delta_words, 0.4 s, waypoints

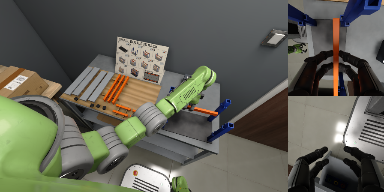R 249 1109 -30, 19 98 -8, -98 19 2, 40, tips 18 -28 147, 18 28 147, -18 28 147, -18 -28 147. L 260 649 381, -1 100 0, 31 0 95, 7, tips 18 11 146, 18 -12 146, -18 -11 146, -18 12 146. Base. Head 20 55. Camera 1625, 0 82 57, 100 0 0

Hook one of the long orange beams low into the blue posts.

R right 0 tipaway 0 open 1t500500501i500500500m500500500r500500500 L left 2 away 1 tipaway 0 close 7t500475487i500538475m500536477r500464477 B500500500
